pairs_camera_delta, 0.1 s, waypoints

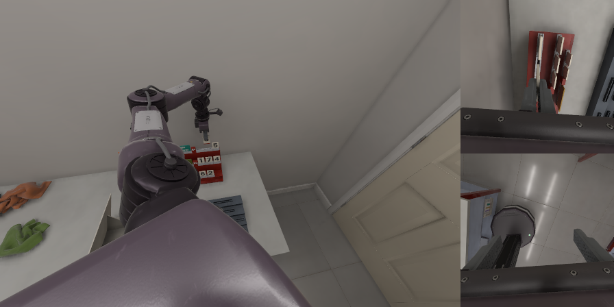R 464 389 176, 0 69 73, 55 61 -58, 110. L -136 -93 860, 0 69 73, 15 72 -68, 3. Base. Head 57 46. Camera 840, 0 -69 -73

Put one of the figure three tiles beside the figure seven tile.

R: position x=+0 y=+0 z=+0 rotation rx=+0.1 ry=+0.0 rz=+0.0 | L: position x=+0 y=+7 z=+7 grip=-3 | base forward=+0 left=+0 turn_left=+0.0 | head pan=-0.1 tilt=+0.0
